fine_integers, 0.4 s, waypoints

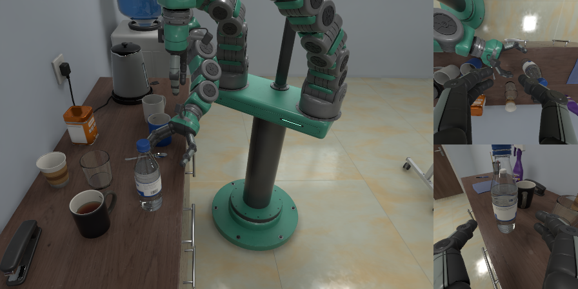R 715 -41 114, 93 11 -34, 12 -99 1, 99, tips 0 -59 145, 12 58 146, -12 58 147. L 652 -39 308, 4 -1 -100, 85 53 3, 42, tips 0 30 146, 12 -29 147, -12 -29 147. Camera 1179 397 635, -68 -40 -61, -53 85 4
71514,-4134,11391,-25205,-1529,-17643,9926,0,-5869,14543,1151,5758,14641,-1152,5774,14663,65239,-3924,30785,15028,27091,152,4216,0,3032,14567,1151,-2897,14659,-1152,-2890,14664

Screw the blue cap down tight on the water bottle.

70422,-4232,11752,-25649,-1537,-17013,9989,0,-5974,14524,1152,5794,14636,-1152,5811,14657,65243,-3905,30783,15022,27083,168,4208,0,3041,14563,1152,-2949,14653,-1151,-2866,14691
